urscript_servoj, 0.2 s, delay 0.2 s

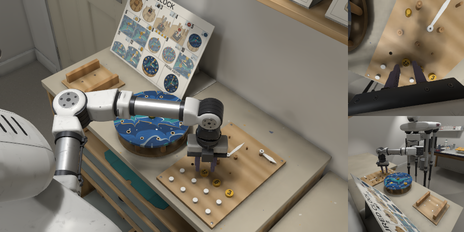R joints -45 98 86 109 81 91 84, 704 -84 36, 0 -1 -100, 53 -85 1, 33. Torso joints 585. Base. Camera 23 -420 1020, 58 39 -72, 57 -82 2
servoj([-0.7870, 1.7146, 1.5017, 1.9012, 1.4079, 1.5814, 1.4586])
rq_move(178)
set_torso([0.585])
set_base([0.000, 0.000, 0.0000])

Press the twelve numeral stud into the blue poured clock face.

servoj([-0.7815, 1.6939, 1.5384, 1.9038, 1.4386, 1.5616, 1.4558])
